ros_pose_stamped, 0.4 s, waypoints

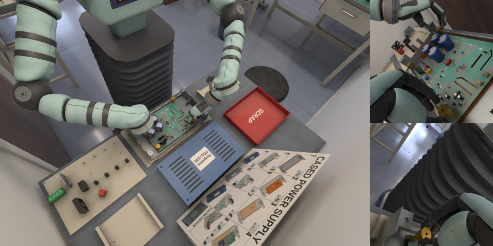R 330 -211 47, 0 -1 -100, -90 44 0, 9, tips 9 27 105, 18 49 105, 4 48 105. L 473 -27 58, 0 1 -100, 13 99 1, 20, tips 12 -22 105, 19 -56 106, 4 -54 105. Base. Camera 699 -352 731, -31 37 -88, 65 75 8
right_pose: {position: {x: 0.3303, y: -0.2108, z: 0.0469}, orientation: {x: 0.531, y: -0.848, z: 0.003, w: 0.000}}
right_gripper: {position: 0.0089}
right_thumb: {thumb_x: 0.0089, thumb_y: 0.0272, thumb_z: 0.1046}
right_index: {index_x: 0.0183, index_y: 0.0490, index_z: 0.1052}
right_middle: {middle_x: 0.0036, middle_y: 0.0483, middle_z: 0.1047}
left_pose: {position: {x: 0.4726, y: -0.0267, z: 0.0581}, orientation: {x: 0.064, y: 0.998, z: 0.005, w: 0.001}}
left_gripper: {position: 0.0200}
left_thumb: {thumb_x: 0.0122, thumb_y: -0.0224, thumb_z: 0.1047}
left_index: {index_x: 0.0186, index_y: -0.0561, index_z: 0.1058}
left_middle: {middle_x: 0.0041, middle_y: -0.0539, middle_z: 0.1048}
base: {forward: 0.0000, left: 0.0000, turn_left: 0.000}

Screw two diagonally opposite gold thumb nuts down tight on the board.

right_pose: {position: {x: 0.3282, y: -0.2116, z: 0.0475}, orientation: {x: 0.085, y: -0.996, z: 0.002, w: 0.000}}
right_gripper: {position: 0.0000}
right_thumb: {thumb_x: 0.0161, thumb_y: 0.0434, thumb_z: 0.0994}
right_index: {index_x: 0.0173, index_y: 0.0400, index_z: 0.1022}
right_middle: {middle_x: 0.0034, middle_y: 0.0437, middle_z: 0.1029}
left_pose: {position: {x: 0.4687, y: -0.0259, z: 0.0529}, orientation: {x: -0.350, y: 0.937, z: 0.000, w: -0.003}}
left_gripper: {position: 0.0196}
left_thumb: {thumb_x: 0.0124, thumb_y: -0.0226, thumb_z: 0.1047}
left_index: {index_x: 0.0183, index_y: -0.0551, index_z: 0.1058}
left_middle: {middle_x: 0.0033, middle_y: -0.0554, middle_z: 0.1049}
base: {forward: 0.0001, left: -0.0001, turn_left: 0.000}
